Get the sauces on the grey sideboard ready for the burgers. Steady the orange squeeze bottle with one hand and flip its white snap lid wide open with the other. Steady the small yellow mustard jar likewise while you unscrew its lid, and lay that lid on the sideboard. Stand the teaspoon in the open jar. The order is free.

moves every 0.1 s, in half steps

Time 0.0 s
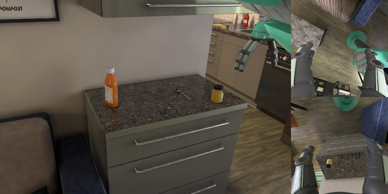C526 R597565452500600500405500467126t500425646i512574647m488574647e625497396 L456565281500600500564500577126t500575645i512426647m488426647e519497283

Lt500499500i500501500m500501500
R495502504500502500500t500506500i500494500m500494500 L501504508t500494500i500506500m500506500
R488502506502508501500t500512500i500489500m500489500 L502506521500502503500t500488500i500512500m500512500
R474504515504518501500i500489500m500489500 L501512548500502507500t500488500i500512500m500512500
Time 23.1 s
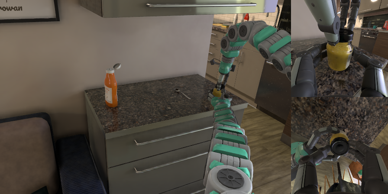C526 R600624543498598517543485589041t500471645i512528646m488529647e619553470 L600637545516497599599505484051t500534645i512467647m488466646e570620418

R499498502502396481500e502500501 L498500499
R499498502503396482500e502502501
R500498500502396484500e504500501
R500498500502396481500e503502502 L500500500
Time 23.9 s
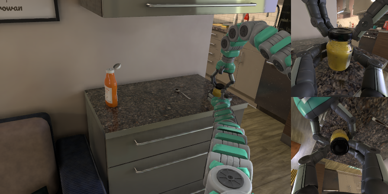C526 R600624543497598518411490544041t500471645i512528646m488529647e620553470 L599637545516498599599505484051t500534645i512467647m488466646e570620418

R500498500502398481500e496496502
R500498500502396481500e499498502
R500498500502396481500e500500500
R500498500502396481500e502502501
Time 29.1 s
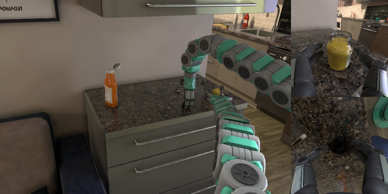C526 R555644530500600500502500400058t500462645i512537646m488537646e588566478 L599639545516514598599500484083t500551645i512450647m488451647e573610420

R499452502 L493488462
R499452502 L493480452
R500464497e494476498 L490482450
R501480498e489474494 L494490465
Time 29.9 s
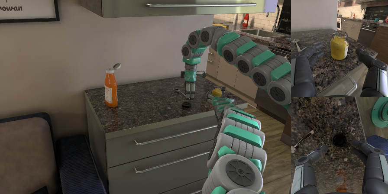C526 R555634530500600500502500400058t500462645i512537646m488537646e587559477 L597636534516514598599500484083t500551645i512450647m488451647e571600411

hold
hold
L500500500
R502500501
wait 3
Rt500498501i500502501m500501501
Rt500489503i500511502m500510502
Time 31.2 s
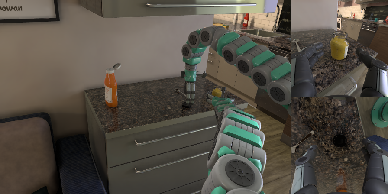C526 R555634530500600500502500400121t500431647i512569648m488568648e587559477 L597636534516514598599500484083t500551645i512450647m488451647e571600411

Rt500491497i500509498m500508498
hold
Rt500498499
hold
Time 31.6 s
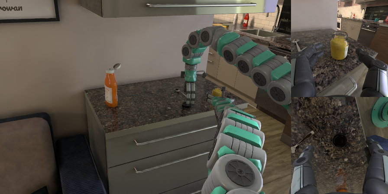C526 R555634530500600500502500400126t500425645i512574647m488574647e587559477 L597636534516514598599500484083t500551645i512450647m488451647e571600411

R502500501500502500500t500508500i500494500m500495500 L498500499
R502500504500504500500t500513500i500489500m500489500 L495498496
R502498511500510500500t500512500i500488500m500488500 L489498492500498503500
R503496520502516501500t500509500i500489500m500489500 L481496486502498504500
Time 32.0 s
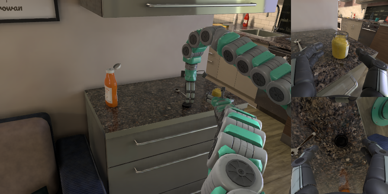C526 R556634532500600500496500400108t500437646i512562647m488563647e588560478 L596636533515514598599501484083t500551645i512450647m488451647e571599410

R504496525502520501500t500507500i500489500m500489500e498504516 L473494482501498506500
R506498529502524501500t500506500i500489500m500489500e491498516 L470494480501498506500
R506498529502526501500t500505500i500489500m500489500e491502518 L470494477502498507500
R506498529503526500500t500506500i500489499m500489500e494508518 L467496478502496507500
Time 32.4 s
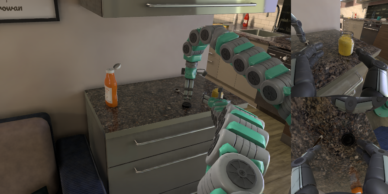C526 R557633538499600501478501402088t500444646i512550647m488550647e587561482 L589634528513513598599506486083t500551645i512450647m488451647e569596406

R506498529503526500500t500507500i500488494m500489495e492508517 L470494477502496507500
R506498529502526501500t500508500i500488490m500489491e488504516 L468490479502498507500
R505496526502524501500t500508499i500487485m500488485e486504512 L470494477500498507500
R503500522503522500500t500508496i500489489m500489488e490508510 L467498478501496506500
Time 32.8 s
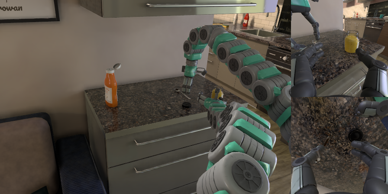C526 R558632544499600502461501408064t500453645i512533635m488535636e585563485 L583633523511513599599511488083t500551645i512450647m488451647e568592401

R501504518503518500500t500509492i500490493m500489492e494512508 L471496478501496506500e508484483
R501508516502516501500t500509489i500490498m500489497 L469492482501498506500e510478487
R500512513502516501500t500512487i500489499m500491499 L466490485502498504500e504478491
R503512512502516501500t500510491i500495500 L457492490502496501500
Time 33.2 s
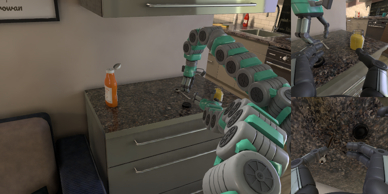C526 R558634548498600504450502414039t500467633i512522631m488523631e584566488 L575632519508512599598514490083t500551645i512450647m488451647e569589398

R500512513502516501500t500508495i500495500m500495500 L456486499501496498500
R502510514502516501500t500506499i500497500m500496500 L448486506501496498500
R500510513502516501500t500506500 L443484510501494496500
R500510513503516500500t500507500m500498500 L444482511502494494500
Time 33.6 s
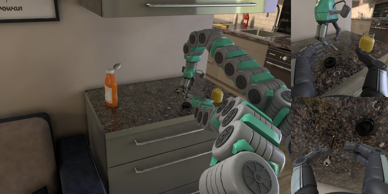C526 R558637551498600505440502420027t500475630i512518631m488519631e584569489 L564628520505511599599512494083t500551645i512450647m488451647e564587398

R500510513503516500500t500506500 L444482511502496494500
R500510513502516501500t500505500 L444484511502496494500
R502510514502516501500t500501499i500498499m500498499 L442484511502496494500
R502510514502516501500t500504497i500495498m500495498 L444484511501496496500
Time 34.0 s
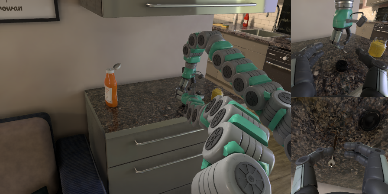C526 R558639553498600506431503428021t500480629i512517630m488518630e583572491 L552625522502509600600508497083t500551645i512450647m488451647e556586399

R502512514502516501500t500500499i500499499m500499499 L443484510502496494500
R502512511502516501500t500501501i500501501m500501501 L443486510502496494500
R499510512502516501500 L443486510502496494500
R500508513502516501500t500500501i500502501m500502501 L444484511501496496500
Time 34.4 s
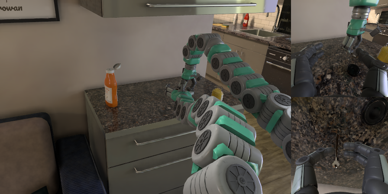C526 R558641556498600507422503437019t500481630i512517631m488517631e583576493 L540621524500508600600504500083t500551645i512450647m488451647e547586399

R501510516500516503500 L447486510501496496500
R502510514500516503500e493530510 L448486509502496494500
R501512508502512501500 L455490506
R501504506500508500500 L469492504501498498500
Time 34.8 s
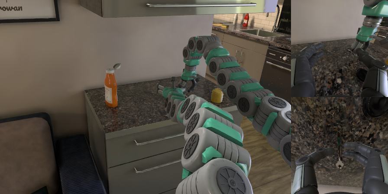C526 R559643558497600508416502445020t500481630i512518631m488518631e581581494 L530619526498507600600501502083t500551645i512450647m488451647e538586400

R501500506500504500500 L483496502501498498500
R500502500500502500500e497504500 L493498502
Re500492497 L499498502
hold
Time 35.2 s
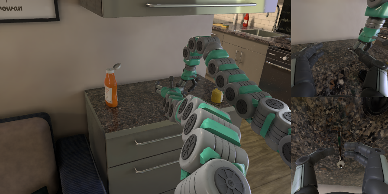C526 R559643559497600508416502446020t500481630i512518631m488518631e581583495 L528618526497507600600500503083t500551645i512450647m488451647e537586400

R500502500
hold
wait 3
R498500499
hold
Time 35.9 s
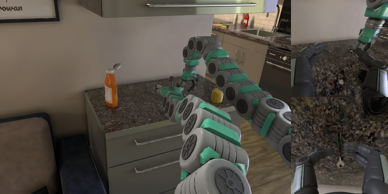C526 R559643559497600508416502446020t500481630i512518631m488518631e581583495 L528618526497507600600500503083t500551645i512450647m488451647e537586400

hold
hold
R499506502
R498514503
R498520503
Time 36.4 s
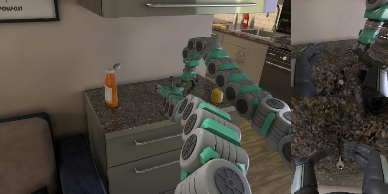C526 R558645559497600508416502446020t500481630i512518631m488518631e581583495 L528618526497507600600500503083t500551645i512450647m488451647e537586400

R499522502
R499518502
R500514500
R500508500
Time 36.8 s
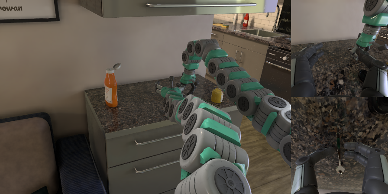C526 R558649559497600508416502446020t500481630i512518631m488518631e581582494 L528618526497507600600500503083t500551645i512450647m488451647e537586400

hold
hold
Rt500506500i500495500m500495500
hold
Ri500495500m500495500
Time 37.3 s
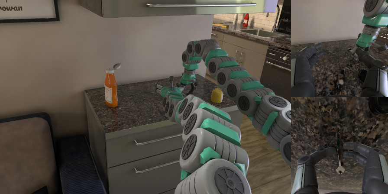C526 R558649559497600508416502446014t500484630i512515631m488515631e581582494 L528618526497507600600500503083t500551645i512450647m488451647e537586400

Rt500503500i500495500m500495500
Rt500503500i500495500m500495500
Rt500503500i500495500m500495500
Rt500504500i500495500m500495500
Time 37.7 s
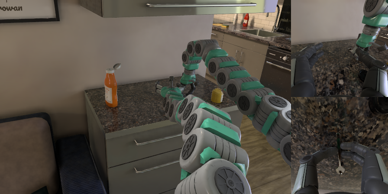C526 R558649559497600508416502446004t500488630i512510631m488510631e581582494 L528618526497507600600500503083t500551645i512450647m488451647e537586400

Rt500504500i500495500m500495500
Rt500500499i500499499m500499499
Rt500502498i500498498m500498498
R500500500t500502497
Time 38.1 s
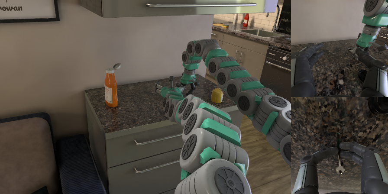C526 R558649559497600508416502446002t500489630i512508631m488508631e581581494 L528618526497507600600500503083t500551645i512450647m488451647e537586400

R500496500t500504498i500496498m500497499
R500488500
R501480498
R502470494
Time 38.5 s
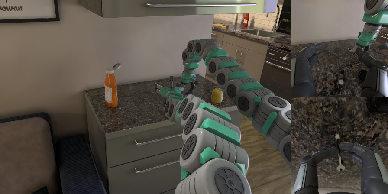C526 R558647559497600508416502446001t500489629i512508631m488508631e581581494 L528618526497507600600500503083t500551645i512450647m488451647e537586400

R505462486
R504464485
R503474490
R502486494
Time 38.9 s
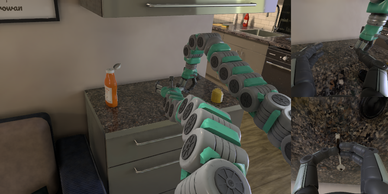C526 R559640557497600508416502446001t500489629i512508631m488508631e582574492 L528618526497507600600500503083t500551645i512450647m488451647e537586400

hold
hold
hold
R502488494
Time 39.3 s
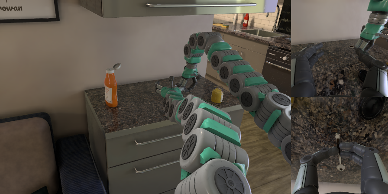C526 R559639556497600508416502446001t500489629i512508631m488508631e582574492 L528618526497507600600500503083t500551645i512450647m488451647e537586400

R507474490502504501500
R512460487506508505500e508430463
R518454486511512508500
R520450480510516510500
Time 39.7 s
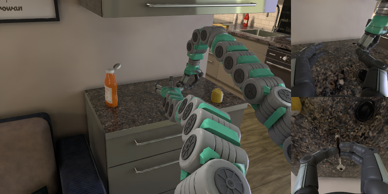C526 R561632554494599513413501451001t500489629i512508631m488507631e584561485 L528618526497507600600500503083t500551645i512450647m488451647e537586400

R528446483511520516500 L500500500
R532440484512526524500
R540432483514530531500 L500498500
R544424481507534540500
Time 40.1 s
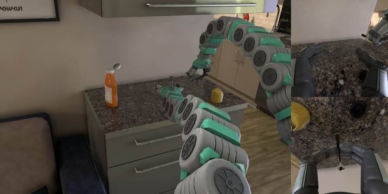C526 R568619551481595523406490467001t500489629i512508631m488507631e597544474 L528618526497507600600500503083t500551645i512450647m488451647e537586400

R551416478499536554500
R556414479489538562500
R554420481476536562500
R548444489466540562500
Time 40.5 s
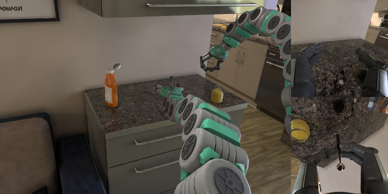C526 R578601546451583525414450496001t500489629i512508631m488507631e623536467 L528618526497507600600500503083t500551645i512450647m488451647e537586400

R542466494461546558500
R535486496458550556500
R533500500454552555500
R530506503451550556500
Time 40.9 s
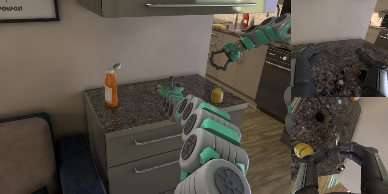C526 R586597546428565525448426542001t500489629i512508631m488507631e640544466 L528618526497507600600500503083t500551645i512450647m488451647e537586400

R529508502449546554500
R527508500445542554500
R527510500441538556500
R527510500440532557500
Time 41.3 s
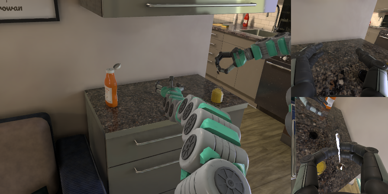C526 R591598546414544528496441581001t500489630i512508631m488507631e652554465 L528618526497507600600500503083t500551645i512450647m488451647e537586400

R527510500440528557500
R526510502440522553500e544544508
R524510501444516548500e543532512
R520510500458510536500e530528510
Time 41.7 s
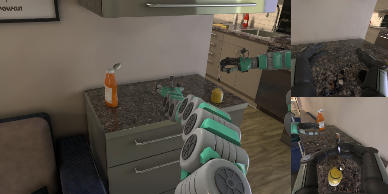C526 R597599546407522528526486596001t500489630i512508631m488507631e661564466 L528618526497507600600500503083t500551645i512450647m488451647e537586400

R512502501476506522500 L498500499
R503500500490502510500m500497498
hold
hold
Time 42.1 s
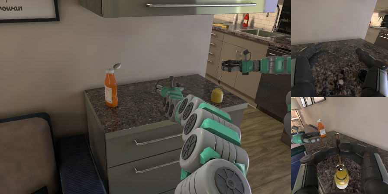C526 R598599547406515529529500596001t500489630i512508631m488507631e663567467 L528618526497507600600500503083t500551645i512450647m488451647e537586400

R500502500
hold
L500500500
hold
R500506500
R500514500
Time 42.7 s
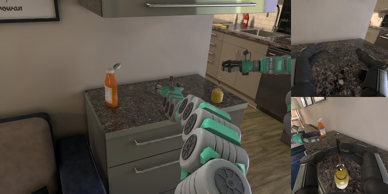C526 R598600547406515529529499596001t500489630i512508631m488507631e663568467 L528618526497507600600500503083t500551645i512450647m488451647e537586400

R499524502
R499534502
R499542502
R499546502e505518514
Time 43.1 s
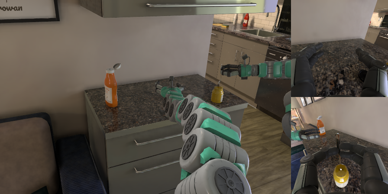C526 R598607547405515529529499596001t500489630i512508631m488507631e663572468 L528618526497507600600500503083t500551645i512450647m488451647e537586400

R497548500498500499500e508516516
R500550500e505522514
R502546501500500500500
R502542501
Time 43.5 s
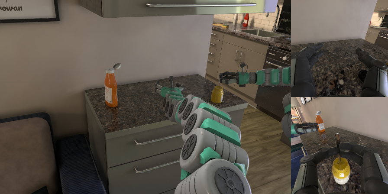C526 R598617547405515529529500596001t500489630i512508631m488507631e664577471 L528618526497507600600500503083t500551645i512450647m488451647e537586400

R500532500 L500500500
R500522500
R500512500
Rt500502499i500498499m500498498
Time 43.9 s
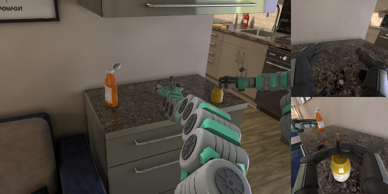C526 R598622547405515529529500596001t500489630i512508631m488507631e663580472 L528618526497507600600500503083t500551645i512450647m488451647e537586400

Rt500501500i500499500m500499500
R500500500t500499500i500501500m500501500
Rt500498500i500502500m500502500
Rt500497500i500503500m500503500
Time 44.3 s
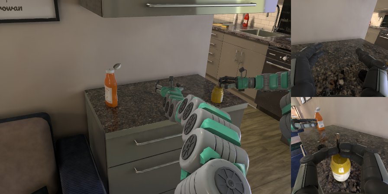C526 R598622547405515529529500596002t500489630i512508631m488508631e663580472 L528618526497507600600500503083t500551645i512450647m488451647e537586400

Rt500496500i500505500m500505500
Rt500491500i500510500m500510500
Rt500491500i500511500m500511500
hold
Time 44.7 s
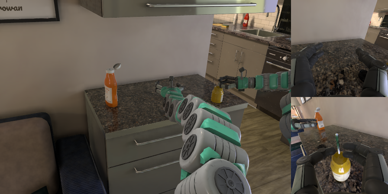C526 R598622547405515529529500596018t500481630i512516631m488516631e663580472 L528618526497507600600500503083t500551645i512450647m488451647e537586400

hold
hold
hold
hold
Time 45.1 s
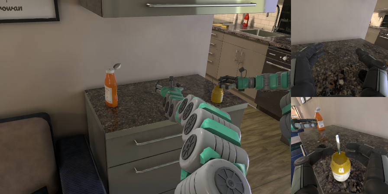C526 R598622547405515529529500596026t500477630i512521631m488521631e663580472 L528618526497507600600500503083t500551645i512450647m488451647e537586400

hold
hold
hold
hold
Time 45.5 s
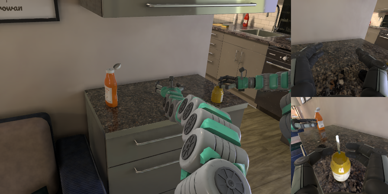C526 R598622547405515529529500596026t500477630i512521631m488521631e663580472 L528618526497507600600500503083t500551645i512450647m488451647e537586400

R503496500t500498500i500503500m500503500
R507490498t500493500i500507500m500507500
R514480495
R520470493t500495500
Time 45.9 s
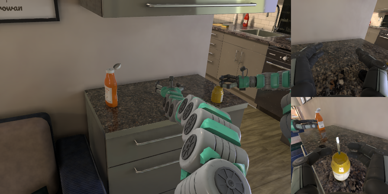C526 R599620547405515529529500596036t500473630i512526631m488526631e664579471 L528618526497507600600500503083t500551645i512450647m488451647e537586400

R532452491
R541440488
R553432482498500493500
R564430478497500488500
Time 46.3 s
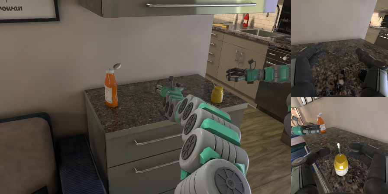C526 R608608544406517529529500596040t500471630i512528631m488528631e670571466 L528618526497507600600500503083t500551645i512450647m488451647e537586400

R572436477495500484500
R572450477493500480500
R553468482495498484500
R530482490497498490500
